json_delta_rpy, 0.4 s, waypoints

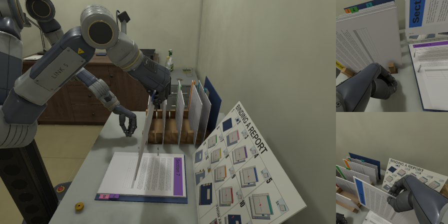R 451 -348 341, 4 48 -88, 96 -26 -10, 0, tips 16 42 123, 21 56 125, 5 54 124, -12 52 122, -27 53 109. L 381 -105 50, -7 -39 -92, -99 -6 10, 0, tips 15 -42 124, 22 -51 126, 4 -49 125, -12 -51 122, -28 -53 109. Base. Camera 339 -854 561, 26 84 -48, 96 -29 1

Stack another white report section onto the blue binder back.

{"right": {"position": {"x": -13.9, "y": -11.5, "z": 0.0}, "rotation": {"roll": 4.2, "pitch": 7.1, "yaw": -15.0}, "thumb": {"thumb_x": 1.3, "thumb_y": 20.9, "thumb_z": -10.0}, "index": {"index_x": -1.1, "index_y": -12.9, "index_z": -5.3}, "middle": {"middle_x": 0.2, "middle_y": -5.8, "middle_z": -2.8}, "ring": {"ring_x": 0.0, "ring_y": -3.0, "ring_z": -2.0}, "little": {"little_x": 0.1, "little_y": 1.2, "little_z": -0.2}}, "left": {"position": {"x": -0.1, "y": 0.4, "z": -0.3}, "rotation": {"roll": 0.7, "pitch": -0.3, "yaw": -0.1}, "thumb": {"thumb_x": -0.2, "thumb_y": -2.5, "thumb_z": -1.4}, "index": {"index_x": 0.0, "index_y": 2.1, "index_z": -1.0}, "middle": {"middle_x": 0.1, "middle_y": -0.5, "middle_z": -0.3}, "ring": {"ring_x": 0.0, "ring_y": 0.1, "ring_z": 0.0}, "little": {"little_x": 0.1, "little_y": 0.0, "little_z": 0.0}}, "base": {"forward": 0.1, "left": 0.1, "turn_left": 0.0}}
